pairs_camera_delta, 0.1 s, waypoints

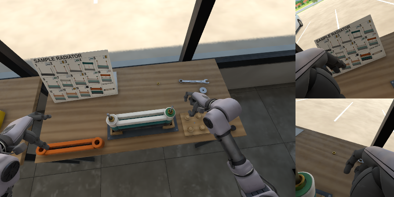R 201 42 731, -38 47 80, -5 -87 49, 30, tips 15 15 108, 24 77 109, 5 44 74, -11 40 65, -27 37 59. L -382 123 538, 19 37 91, 30 86 -42, 96, tips 15 12 123, 26 -105 124, 5 -106 125, -16 -106 122, -40 -102 103. Base. Head -17 64. Camera 873, 0 -44 -90

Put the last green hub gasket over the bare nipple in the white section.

R: position x=+45 y=-1 z=+31 rotation rx=+0.5 ry=+2.5 rz=+2.8 grip=+1 thumb thumb_x=+0 thumb_y=+0 thumb_z=+0 index index_x=+0 index_y=+0 index_z=+0 middle middle_x=+0 middle_y=+0 middle_z=-1 ring ring_x=+0 ring_y=+0 ring_z=+0 little little_x=+0 little_y=+0 little_z=+0 | L: position x=+0 y=+0 z=+0 rotation rx=+0.1 ry=-0.3 rz=+0.0 | base forward=+0 left=+0 turn_left=+0.0 | head pan=+1.0 tilt=+0.1
